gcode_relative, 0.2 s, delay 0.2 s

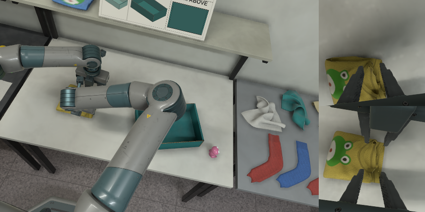R 583 -51 821, 40 7 -91, -2 -100 -8, 40. L 682 -53 819, 6 7 -100, -2 -100 -7, 40. Base. Camera 96 -346 1745, 54 -2 -84, 19 -97 14

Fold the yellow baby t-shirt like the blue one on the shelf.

T1 G91 G1 X-0.1 Y1.8 Z-7.8 A-0.4 B0.3 C0.0 S40.0
T2 G91 G1 X1.1 Y2.7 Z-7.0 A-0.6 B-0.2 C0.0 S40.1
